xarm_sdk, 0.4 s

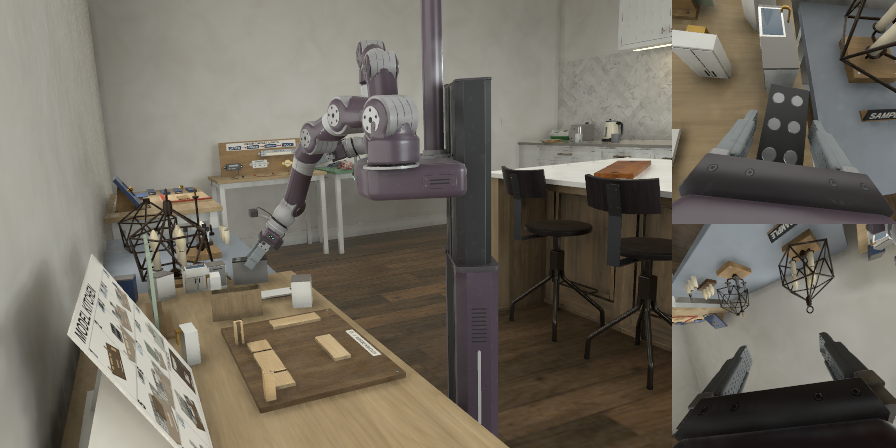R 308 -416 1150, 95 -12 -29, 12 99 -1, 94. L 500 -172 865, 64 14 -76, 22 -98 0, 72. Base. Camera 105 1423 1276, 7 -98 -19, -100 -6 -5
right.set_servo_cartesian([307.6, -415.5, 1149.7, -177.5, 73.0, 175.4])
right.set_gripper_position(850)
left.set_servo_cartesian([499.7, -171.6, 865.4, 180.0, -41.0, 12.8])
left.set_gripper_position(651)
base.move(0.0, 0.0, 0.0)

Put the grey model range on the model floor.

right.set_servo_cartesian([307.4, -415.6, 1149.7, -177.3, 73.1, 175.6])
left.set_servo_cartesian([505.3, -170.6, 855.3, 179.7, -41.1, 12.8])
left.set_gripper_position(656)
base.move(-0.1, 0.1, 0.0)
